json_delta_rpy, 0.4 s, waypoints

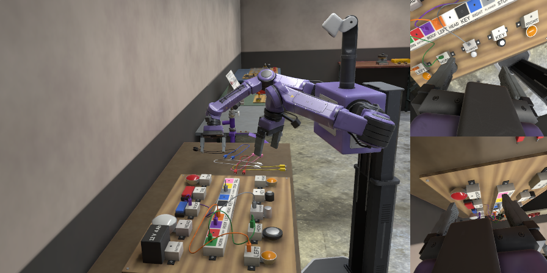R 621 -181 133, 13 60 -79, -97 22 1, 94. L 463 269 282, 14 -17 -98, -75 -66 0, 94. Base. Camera 782 1600 749, -7 -95 -29, -100 8 -4

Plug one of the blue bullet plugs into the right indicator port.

{"right": {"position": {"x": -0.8, "y": -2.6, "z": 0.5}, "rotation": {"roll": 0.1, "pitch": 0.0, "yaw": 0.0}}, "left": {"position": {"x": 0.6, "y": -2.2, "z": 0.9}, "rotation": {"roll": 0.1, "pitch": 0.0, "yaw": 0.0}}, "base": {"forward": 0.0, "left": 0.0, "turn_left": -12.0}}
